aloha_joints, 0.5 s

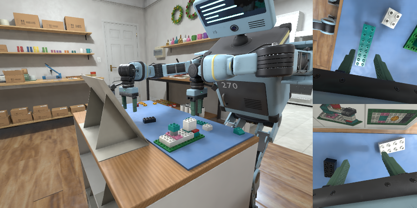R joints 113 45 -76 74 -98 95 18, 614 -353 69, 0 0 -100, 18 -98 0, 78. L joints 125 3 -96 103 -89 84 13, 388 -69 64, 0 0 -100, 100 6 0, 46. Torso joints 319. Base. Camera 1013 414 304, -59 -77 -24, -79 61 -2
[2.183, 0.045, -1.667, 1.793, -1.548, 1.471, 0.231, 0.42, 1.972, 0.793, -1.328, 1.298, -1.717, 1.657, 0.306, 0.71, 0.319, 0.000, 0.000, 0.000]

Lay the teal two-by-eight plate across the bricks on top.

[2.181, 0.048, -1.669, 1.796, -1.553, 1.467, 0.231, 0.42, 1.955, 0.810, -1.328, 1.083, -1.736, 1.606, 0.045, 0.71, 0.319, 0.000, 0.000, 0.000]
